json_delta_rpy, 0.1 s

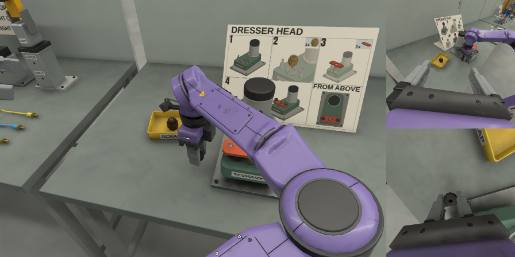R 493 -281 906, 0 0 -100, 96 -27 0, 31. L 427 70 1171, 48 -79 -38, -87 -50 -5, 94. Base. Camera 68 -367 1391, 73 16 -67, 15 -99 -7

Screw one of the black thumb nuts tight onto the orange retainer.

{"right": {"position": {"x": -1.7, "y": -9.5, "z": 22.1}, "rotation": {"roll": 0.1, "pitch": -0.1, "yaw": 8.7}, "grip": 0.27}}
